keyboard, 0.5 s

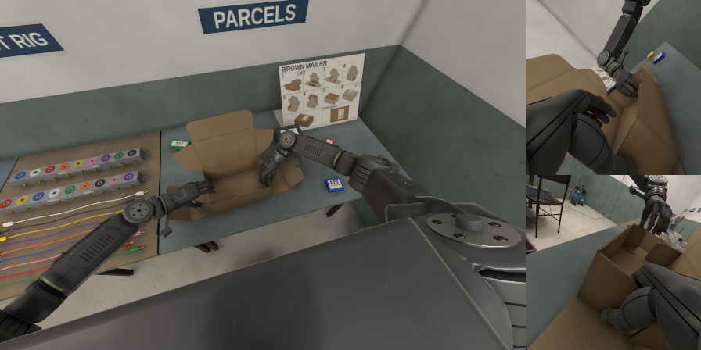R 20 642 351, 0 96 -27, -92 -10 -37, 0, tips 13 34 104, 18 44 106, 3 43 104, -11 40 101, -23 39 91. L -205 581 261, 36 88 31, -69 48 -54, 62, tips 13 -1 104, 18 -76 105, 3 -75 105, -11 -76 103, -23 -77 91. Base. Head -16 58. Camera 661, 0 85 52, 100 0 0

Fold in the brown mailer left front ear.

L> d30 w22 k2 e8 l1 x3 thumb 0 -1 0
